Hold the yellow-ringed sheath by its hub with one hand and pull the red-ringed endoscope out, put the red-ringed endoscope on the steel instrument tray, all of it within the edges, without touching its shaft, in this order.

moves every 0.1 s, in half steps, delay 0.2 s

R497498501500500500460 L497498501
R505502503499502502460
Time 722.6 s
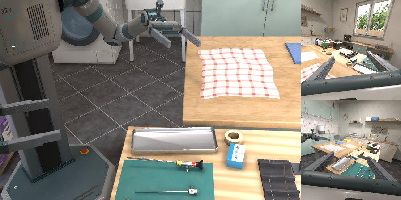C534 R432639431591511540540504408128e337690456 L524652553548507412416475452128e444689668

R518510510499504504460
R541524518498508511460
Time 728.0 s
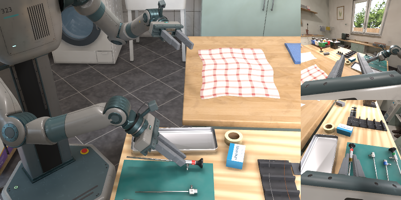C534 R515703455571570493491499400015e386678470 L524652546540511409411479458042e454686668

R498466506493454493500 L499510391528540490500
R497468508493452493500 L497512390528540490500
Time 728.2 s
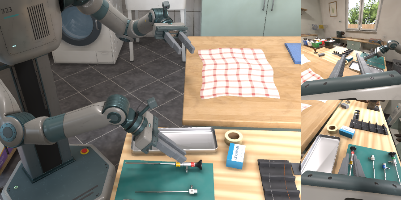C534 R516700455572569499501497400014e386676467 L525653537531517406407485467042e466681666

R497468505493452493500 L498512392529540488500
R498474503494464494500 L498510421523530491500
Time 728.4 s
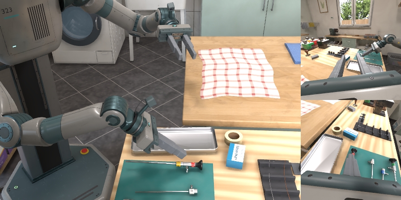C534 R516698456573568507514495401000e385674464 L525654528521523405403489476042e480673663

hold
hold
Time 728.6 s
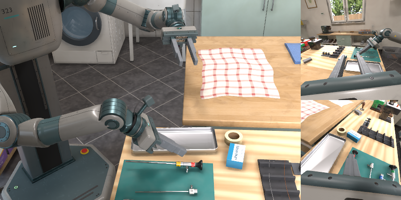C534 R516696456573567515526493404000e385671461 L525655520512530405401494486042e491665659

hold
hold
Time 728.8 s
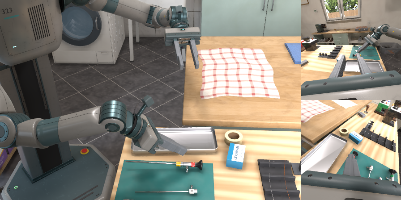C534 R516695456573566517529492405000e385670460 L525656518509532406401495488042e493663658

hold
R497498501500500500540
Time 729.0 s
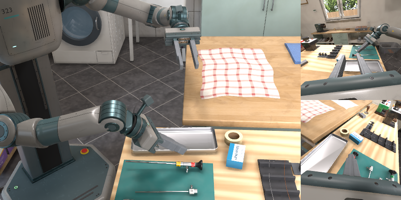C534 R516695457573566517529492405000e385670460 L525656518509532406401495488042e494662658

R494498501500504500540 L497498501
R490498501502508501536
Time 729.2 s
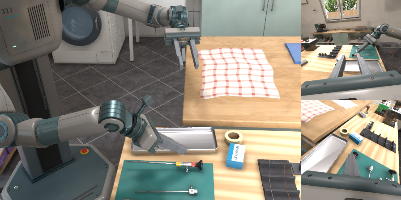C534 R516695456573566517529492405006e385670460 L525656518509532406401495488042e494663658

R482502498503518502500
R477504494505526503500
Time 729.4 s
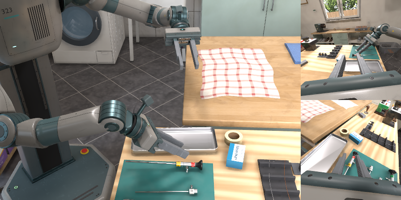C534 R515695456573567516528492404042e385671460 L525656518509532406401495488042e494663658

R471506493507532504500
R466508494508536506500
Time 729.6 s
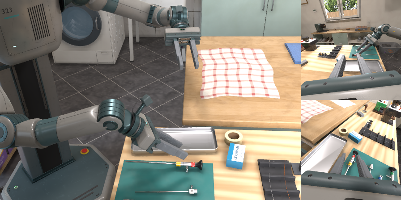C534 R514695456573567513524493403042e384672460 L525656518509532406401495488042e494663658

R466508494508538506500
R467506495507536504500
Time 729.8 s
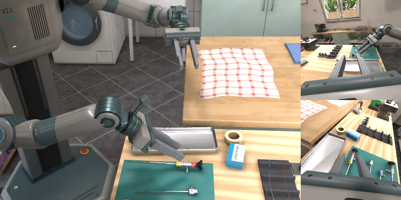C534 R511696455573568507512496401042e381675462 L525656518509532406401495488042e494663658

R475504495504528505500
R481502497504520505500
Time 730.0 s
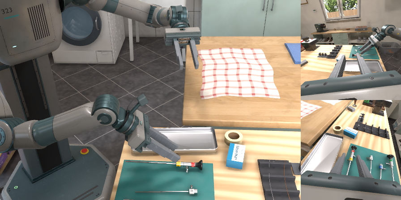C534 R509697455572569500502499400042e380678463 L525656518509532406401495488042e494663658

hold
hold
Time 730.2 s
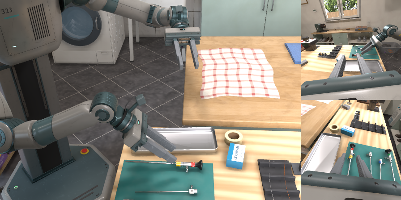C534 R507697454572570497496499400042e379679464 L525656518509532406401495488042e494663658

hold
hold
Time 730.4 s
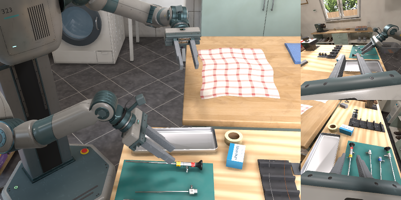C534 R507698454571571495493500400042e379679464 L525656518509532406401495488042e494663658

R507510500
R520522499
R533538498
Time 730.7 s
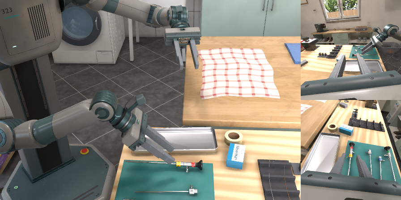C534 R507698454571571495493500400042e379679464 L525656518509532406401495488042e494663658

R540542498499500497500
R533536498
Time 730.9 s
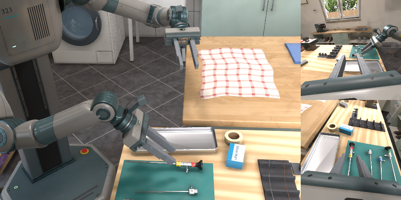C534 R509700454570571495493500400042e381679466 L525656518509532406401495488042e494663658

R523524498
R510512499
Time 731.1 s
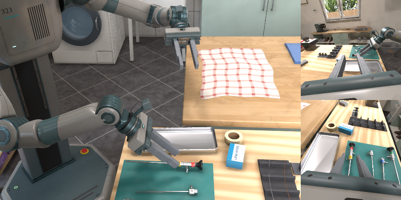C534 R511703454571571495493500400042e382679466 L525656518509532406401495488042e494663658

hold
hold
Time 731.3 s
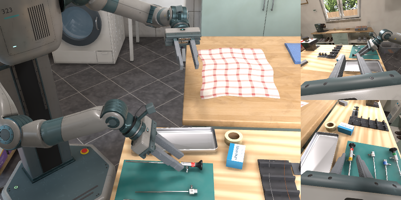C534 R514706454571570495493500400042e384678468 L525656518509532406401495488042e494663658

R499498502500500500460
R497498501500500500460
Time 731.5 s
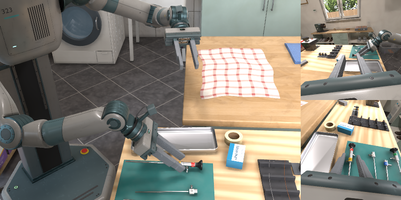C534 R515706454571570495493500400042e384678468 L525656518509532406401495488042e494663658

R497496501500500500472
hold
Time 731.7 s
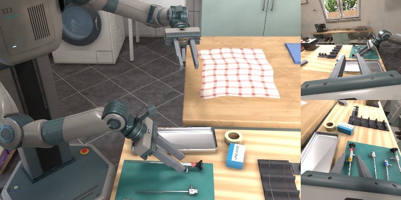C534 R515706454571570495493500400015e384678468 L525656518509532406401495488042e494663658

L497498498
R497492501 L497498491503502499500
R497484501500498500500 L496498481504506498500
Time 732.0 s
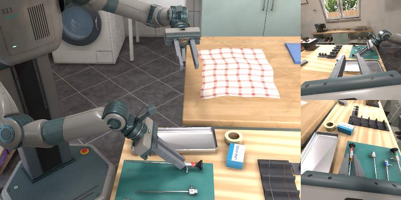C534 R515706454571570495493500400014e384678468 L525656518509532406401495488042e494663658

R499472502498492499500 L498502463509514497500
R499464502497482498500 L500504447513520495500
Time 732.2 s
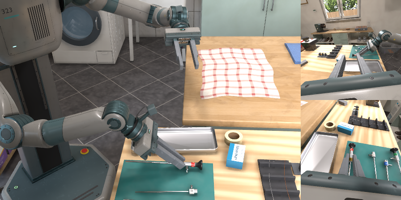C534 R515706454571570495493500400014e384678468 L525656517509533406401495489042e495662657

R499462504495472497500 L500506432519526493500e564480413
R499464504494464494500 L499508422520528492500e560496389
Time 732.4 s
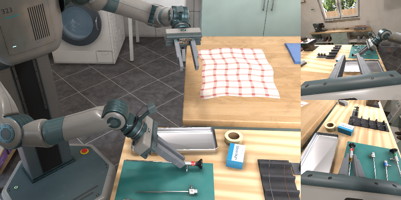C534 R515704454571570496495500400014e385677466 L525656514505535406400496493042e499660653

R498464506493458493500 L498510417523530491500e557506372
R497466508493456493500 L496512413523532491500
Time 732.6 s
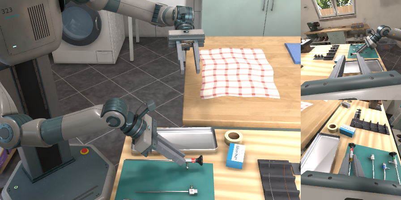C534 R515701454572570501503498400014e384674464 L525657509499540408400498500042e504659645

R496466507493454493500 L496512413523532491500
R497468505492454494500 L496514413523532491500
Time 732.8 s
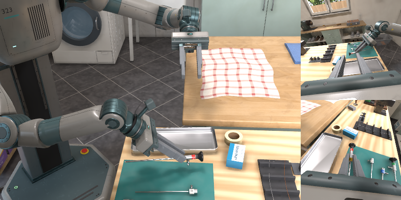C534 R515699455573568508515496401014e384672461 L526658502493545411400500508042e509659634

R495466504493454493500 L496518413524532490500
R495466504493454493500 L495522415524532490500
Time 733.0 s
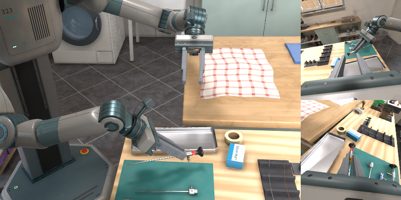C534 R515696455572567516527493404014e384669458 L526660494486551415402501517042e512659623

R496468502493454493500 L494526416524534490500
R497468501493454493500 L491530420523532491500
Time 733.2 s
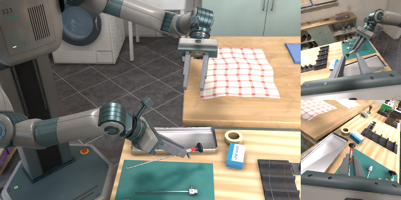C534 R515695455571567522537491407014e385667457 L526661489481556419403502524042e514659617

R496470499492454494500 L489536423523532491500
R496470495490454493500 L487544426523532491500
